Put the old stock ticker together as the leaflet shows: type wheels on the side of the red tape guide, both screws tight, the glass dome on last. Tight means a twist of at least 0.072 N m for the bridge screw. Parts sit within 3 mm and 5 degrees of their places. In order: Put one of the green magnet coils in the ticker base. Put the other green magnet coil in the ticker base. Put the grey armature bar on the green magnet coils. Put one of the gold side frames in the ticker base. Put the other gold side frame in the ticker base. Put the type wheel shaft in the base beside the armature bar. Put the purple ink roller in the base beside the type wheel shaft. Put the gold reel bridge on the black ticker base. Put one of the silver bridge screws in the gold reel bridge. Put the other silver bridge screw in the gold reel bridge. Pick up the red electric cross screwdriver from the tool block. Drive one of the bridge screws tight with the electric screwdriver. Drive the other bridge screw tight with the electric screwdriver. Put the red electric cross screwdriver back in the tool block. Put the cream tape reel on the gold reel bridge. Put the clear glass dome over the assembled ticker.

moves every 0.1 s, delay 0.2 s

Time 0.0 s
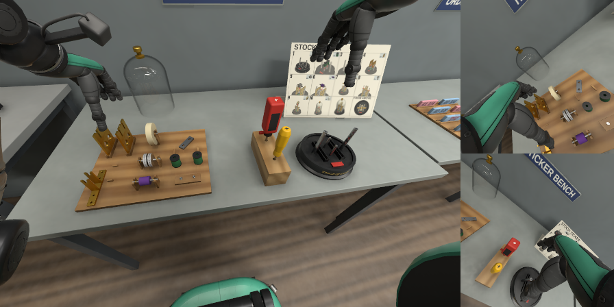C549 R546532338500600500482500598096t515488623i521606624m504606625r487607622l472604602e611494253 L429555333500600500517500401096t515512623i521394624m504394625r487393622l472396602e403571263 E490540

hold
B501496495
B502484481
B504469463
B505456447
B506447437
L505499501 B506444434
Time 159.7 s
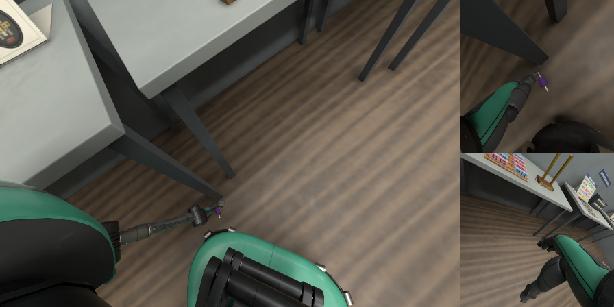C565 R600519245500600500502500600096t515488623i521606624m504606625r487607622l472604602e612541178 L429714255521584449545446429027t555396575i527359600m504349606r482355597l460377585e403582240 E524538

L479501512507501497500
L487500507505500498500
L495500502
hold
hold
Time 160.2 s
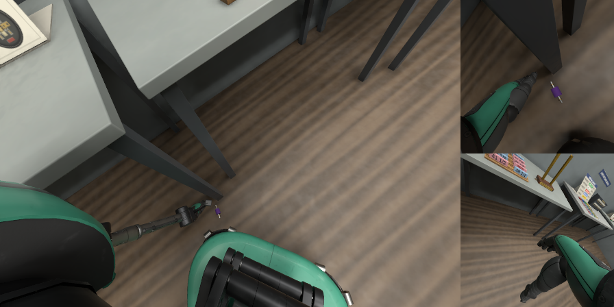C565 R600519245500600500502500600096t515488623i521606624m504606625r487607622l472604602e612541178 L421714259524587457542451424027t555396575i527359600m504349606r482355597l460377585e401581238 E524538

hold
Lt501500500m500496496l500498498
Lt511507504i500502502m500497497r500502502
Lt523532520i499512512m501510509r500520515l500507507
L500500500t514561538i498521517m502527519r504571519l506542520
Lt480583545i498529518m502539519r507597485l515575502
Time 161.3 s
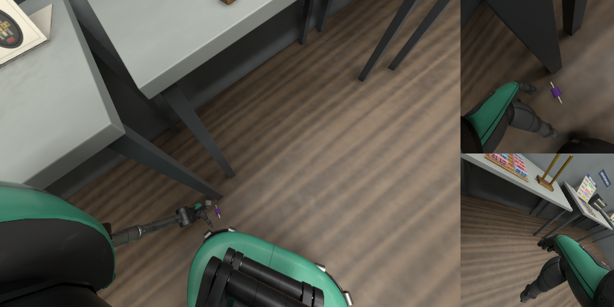C565 R600519245500600500502500600096t515488623i521606624m504606625r487607622l472604602e612541178 L421714259524587458542451424096t520508624i524394624m506393625r490460568l477461564e401581238 E524538

Lt494494500i500508501m500509500l501499496
Lt496494501i500511501m500513500
Li500505500m500506500
Li500504500m500505501
Li500503500m500503500
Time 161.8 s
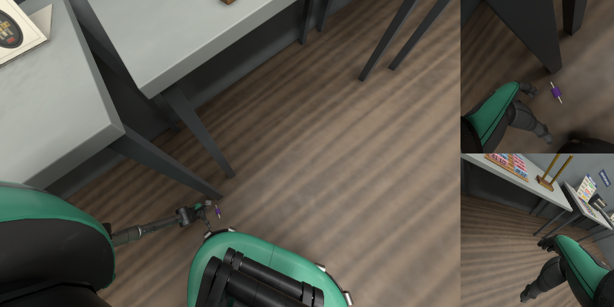C565 R600519245500600500502500600096t515488623i521606624m504606625r487607622l472604602e612541178 L421714259524587458542451424085t515504624i524404625m506405625r490460566l479461560e401581238 E524538

Lt500503499i500501500m500501500
Lt500497501i500503501m500504500r500500499l500500499
Lt500498500i500501500m500501500r501500500l501500500
Lr500500501
Lt500500499m500499500r500500501
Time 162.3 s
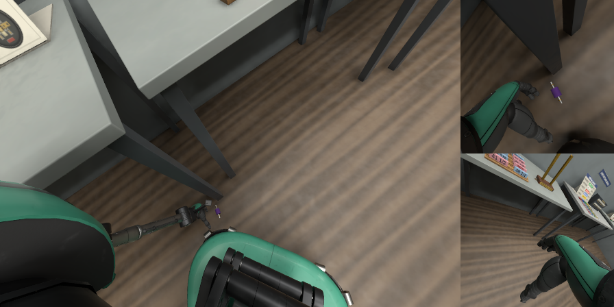C565 R600519245500600500502500600096t515488623i521606624m504606625r487607622l472604602e612541178 L421714259524587458542451424079t515502626i524408626m506409625r490460566l479461559e401581238 E524538

Lt500499499
Lt500498499
Lt500499500i500501500m500501500
L501500500500501500500t500495501i500504500m500503500r500500498l500500499
L506502503502502501500t500499500i500500499m500499500r500500499l499500500
L513505506504504502500i500499500
L518507507506506503500m500498500r500500501
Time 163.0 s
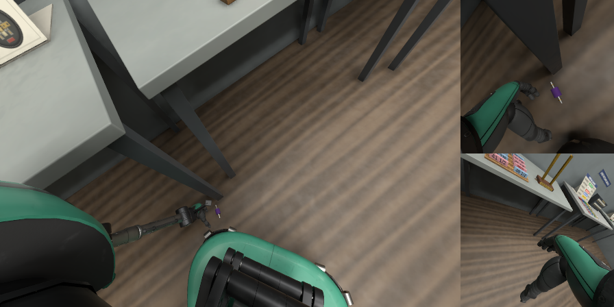C565 R600519245500600500502500600096t515488623i521606624m504606625r487607622l472604602e612541178 L421715260524587457542451423074t515498625i524410625m506410625r490460565l479461559e401581238 E524538

L519508508507506504500l501500500
L518510507506506504500e523511497
L516512506506505503500e526511501
L510514505e527511503
L505514501502501501500e526510503
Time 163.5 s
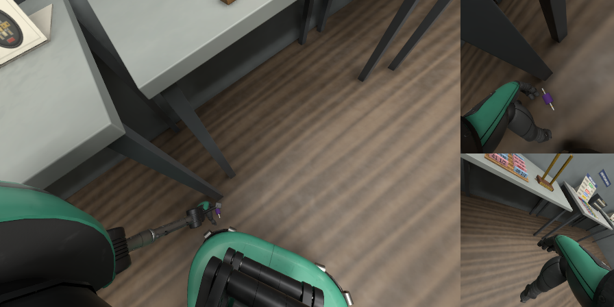C565 R600519245500600500502500600096t515488623i521606624m504606625r487607622l472604602e612541178 L429719264515592464536461415076t515499624i524408625m506408625r490460566l479461560e412587236 E524538

L502509500
hold
hold
hold
hold
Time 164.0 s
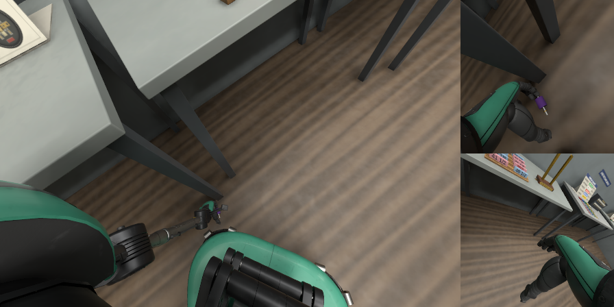C565 R600519245500600500502500600096t515488623i521606624m504606625r487607622l472604602e612541178 L432723264513593467535464414076t515499624i524408625m506408625r490460566l479461560e419589237 E524538

L499501501500501500500
L499503501500502500500
L500504501
L501504500
L500504500
L500503499
